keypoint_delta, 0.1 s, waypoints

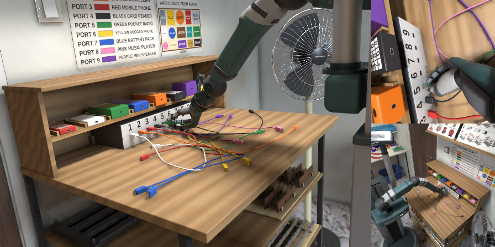R -76 288 1164, -94 20 28, 30 87 39, 1, tips 15 38 124, 24 53 125, 7 56 126. Base. Camera 1117, -2 25 97, 100 8 0

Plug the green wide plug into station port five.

R500500500501504502499496499t498510497i500499500m499492496 B500500500
